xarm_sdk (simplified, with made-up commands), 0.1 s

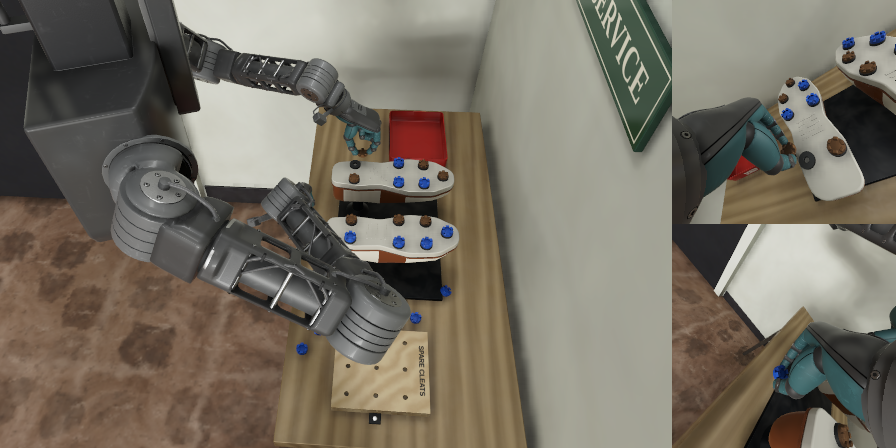R 287 22 119, 24 -4 -97, 16 99 0, 10, tips 15 29 124, 15 63 125, 7 45 62, -10 42 56. L 467 141 185, 0 1 -100, -97 24 0, 10, tips 17 -29 124, 15 -62 125, 7 -45 62, -10 -44 56. Base. Camera 153 -757 1107, 16 60 -79, 96 -27 -1
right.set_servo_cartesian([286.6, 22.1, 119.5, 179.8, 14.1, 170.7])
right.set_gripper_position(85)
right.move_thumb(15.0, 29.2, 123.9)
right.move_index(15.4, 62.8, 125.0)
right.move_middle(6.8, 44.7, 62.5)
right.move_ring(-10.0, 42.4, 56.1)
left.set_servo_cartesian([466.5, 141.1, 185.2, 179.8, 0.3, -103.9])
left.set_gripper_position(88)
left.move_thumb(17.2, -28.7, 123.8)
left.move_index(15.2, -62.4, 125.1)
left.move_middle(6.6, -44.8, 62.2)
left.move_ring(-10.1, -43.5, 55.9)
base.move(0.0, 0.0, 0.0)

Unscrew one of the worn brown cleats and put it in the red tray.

right.set_servo_cartesian([304.3, 42.2, 154.4, 179.7, 13.7, 187.7])
right.set_gripper_position(0)
right.move_thumb(16.7, 50.1, 117.1)
right.move_index(18.4, 43.7, 118.0)
right.move_middle(6.7, 44.8, 62.4)
right.move_ring(-10.0, 42.5, 56.1)
left.set_servo_cartesian([510.2, 163.0, 173.2, 179.8, 0.3, -105.9])
left.set_gripper_position(0)
left.move_thumb(19.2, -48.5, 117.1)
left.move_index(19.0, -42.7, 117.9)
left.move_middle(6.6, -44.9, 62.2)
left.move_ring(-10.1, -43.6, 55.9)
base.move(-0.1, 0.0, 0.0)
